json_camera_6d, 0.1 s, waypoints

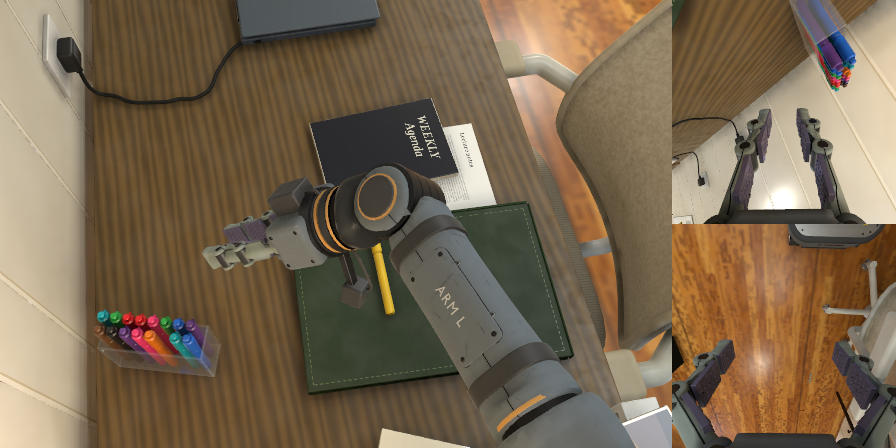R 869 -54 866, 2 44 90, -99 16 -6, 106. L -117 23 740, -76 17 62, -44 58 -69, 30. Camera 1587, -2 -44 -90
{"right": {"position": [0.869, -0.054, 0.866], "rotation": [0.169, 0.883, -0.438, -0.985, 0.159, -0.058], "gripper": 0.106}, "left": {"position": [-0.117, 0.023, 0.740], "rotation": [0.478, 0.798, 0.367, -0.436, 0.578, -0.690], "gripper": 0.030}}

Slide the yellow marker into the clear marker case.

{"right": {"position": [0.868, -0.054, 0.866], "rotation": [0.168, 0.884, -0.437, -0.986, 0.159, -0.059], "gripper": 0.106}, "left": {"position": [-0.049, 0.001, 0.781], "rotation": [0.477, 0.875, 0.077, -0.679, 0.423, -0.600], "gripper": 0.030}}
